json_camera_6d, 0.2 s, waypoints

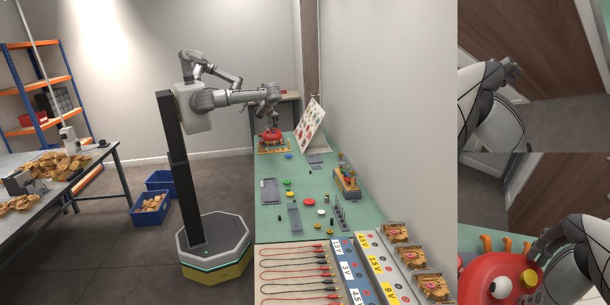R 332 -187 2181, 14 91 38, 57 -39 72, 49, tips 13 18 134, 26 83 135, 6 83 135, -11 44 70. L 180 -340 2391, 15 91 38, -89 29 -35, 104, tips 6 38 115, 25 -142 112, 7 -143 113, -11 -143 109. Base. Camera 807, -15 -91 -38
{"right": {"position": [0.332, -0.187, 2.181], "rotation": [-0.809, -0.114, 0.576, 0.570, -0.389, 0.724], "gripper": 0.049, "thumb": [0.013, 0.018, 0.134], "index": [0.026, 0.083, 0.135], "middle": [0.006, 0.083, 0.135], "ring": [-0.011, 0.044, 0.070]}, "left": {"position": [0.180, -0.340, 2.391], "rotation": [0.432, 0.289, -0.855, -0.890, 0.290, -0.352], "gripper": 0.104, "thumb": [0.006, 0.038, 0.115], "index": [0.025, -0.142, 0.112], "middle": [0.007, -0.143, 0.113], "ring": [-0.011, -0.143, 0.109]}, "base": [0.000, 0.000, 0.000]}

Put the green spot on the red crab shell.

{"right": {"position": [0.332, -0.187, 2.180], "rotation": [-0.809, -0.114, 0.576, 0.570, -0.389, 0.724], "gripper": 0.049, "thumb": [0.013, 0.018, 0.134], "index": [0.026, 0.083, 0.135], "middle": [0.006, 0.083, 0.135], "ring": [-0.011, 0.043, 0.071]}, "left": {"position": [0.180, -0.340, 2.391], "rotation": [0.432, 0.290, -0.854, -0.890, 0.290, -0.352], "gripper": 0.104, "thumb": [0.006, 0.040, 0.114], "index": [0.025, -0.143, 0.112], "middle": [0.007, -0.143, 0.113], "ring": [-0.011, -0.143, 0.109]}, "base": [0.000, 0.000, 0.000]}
